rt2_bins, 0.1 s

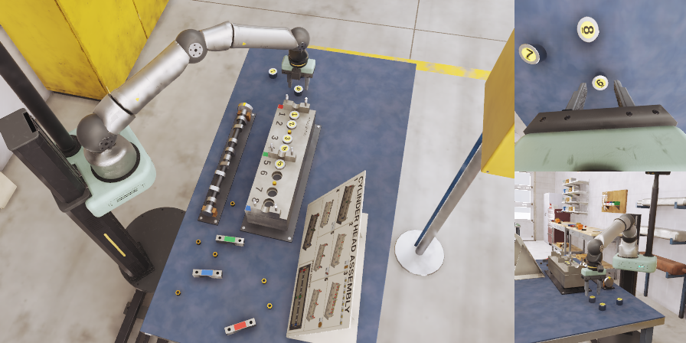R 739 -64 42, 0 -1 -100, 65 -76 1, 51. Base. Camera 64 -971 1347, 23 46 -86, 83 -55 -7

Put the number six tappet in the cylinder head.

0 128 128 124 128 128 128 138 128 128 128
